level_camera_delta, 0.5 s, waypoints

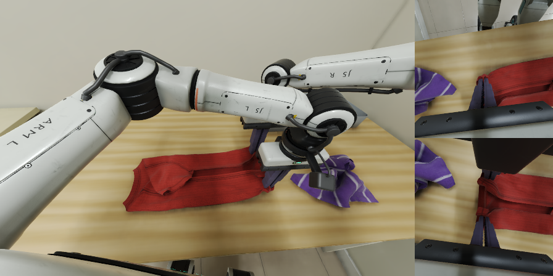R 167 391 323, 1 100 -4, -100 0 -8, 5. L 180 389 196, 0 100 6, -100 0 -7, 3. Base. Head 9 46. Camera 449, 0 72 70, 100 0 0

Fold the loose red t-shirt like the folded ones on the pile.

R487472499500500500499 L486473499500500500497 B500500500
